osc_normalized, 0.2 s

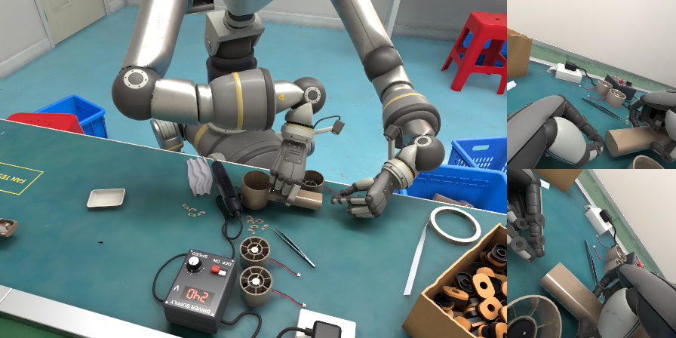R 610 -172 779, -10 -12 -99, 78 -63 0, 17, tips 14 18 91, 14 59 92, 5 38 54, -8 35 48, -18 35 44. L 673 -95 782, -57 -67 -47, -76 65 0, 0, tips 12 -32 104, 16 -40 105, 5 -36 57, -8 -34 51, -18 -34 46. Camera 1040 -505 1316, -65 38 -65, 50 87 2

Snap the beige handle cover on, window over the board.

[0.000, 0.000, -0.019, 0.000, 0.000, 0.000, 0.94, 0.000, 0.000, 0.000, 0.000, 0.000, 0.000, 0.000, 0.000, 0.000, 0.000, 0.000, 0.000, 0.000, 0.000, 0.000, 0.000, 0.000, 0.000, 0.000, 0.000, 0.000, 1.00, 0.000, 0.000, 0.000, 0.000, 0.000, 0.000, 0.000, 0.000, 0.000, 0.000, 0.000, 0.000, 0.000, 0.000, 0.000]
